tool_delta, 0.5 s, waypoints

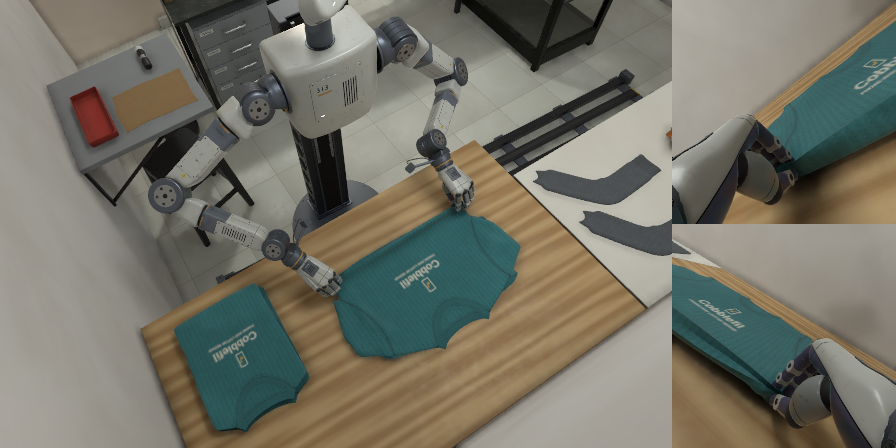R -107 1290 529, 42 91 -4, 68 -34 -65, 2, tips 16 32 123, 22 49 125, 2 49 125, -13 51 122, -29 53 111. L 277 1290 767, 22 91 -35, -48 42 77, 0, tips 16 -33 123, 21 -48 125, 3 -47 124, -13 -51 123, -29 -53 111. Base. Camera 1322, -7 87 49, 100 9 0

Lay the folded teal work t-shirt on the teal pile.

R500500500500500500564t499474501i499538500m502538500r501536499l501536498 L500500500500500500567t499527502i500461500m501461502r501464498l501465498 B500500500
